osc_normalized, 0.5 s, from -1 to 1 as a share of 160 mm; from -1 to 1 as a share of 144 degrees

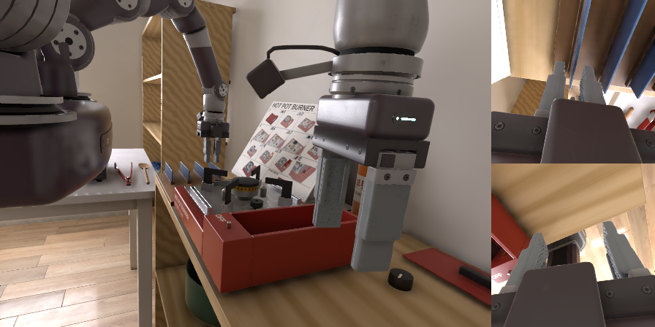R 350 -312 150, 0 0 -100, -26 -97 0, 69. L 448 394 65, -1 -1 -100, -100 0 1, 21. Base. Camera 158 -492 262, 41 88 -22, 91 -41 7

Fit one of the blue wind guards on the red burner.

[0.000, 0.000, 0.000, 0.000, 0.000, 0.000, -0.47, -0.004, -0.006, -0.140, 0.000, 0.001, 0.000, 1.00, 0.000, 0.000, 0.000]
